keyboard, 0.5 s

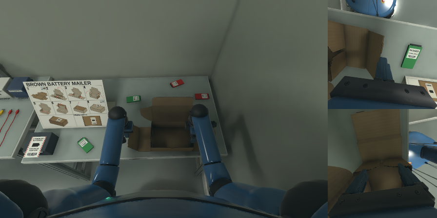R 156 815 364, 0 100 0, 5 0 -100, 86. L -205 828 360, 0 100 0, -100 0 -1, 0. Base. Head 0 57. Camera 898, 0 84 54, 100 0 0

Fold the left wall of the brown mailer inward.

L> a43 f51 w8 l15
